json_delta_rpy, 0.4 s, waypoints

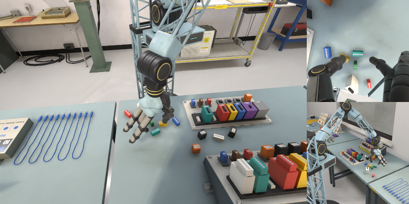R 585 -333 69, 0 -1 -100, 7 -100 1, 69, tips 0 -47 176, 30 122 159, 0 45 178, -30 123 159. Camera 964 -509 585, -67 30 -68, 44 90 -3

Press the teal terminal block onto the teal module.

{"arm": {"position": {"x": -1.1, "y": -3.3, "z": -13.3}, "rotation": {"roll": -0.3, "pitch": -0.1, "yaw": -0.3}, "thumb": {"thumb_x": 0.0, "thumb_y": 0.1, "thumb_z": 0.1}, "index": {"index_x": 0.0, "index_y": 3.4, "index_z": -3.2}, "middle": {"middle_x": 0.0, "middle_y": -0.1, "middle_z": 0.1}, "ring": {"ring_x": 0.0, "ring_y": 2.5, "ring_z": -2.4}}}
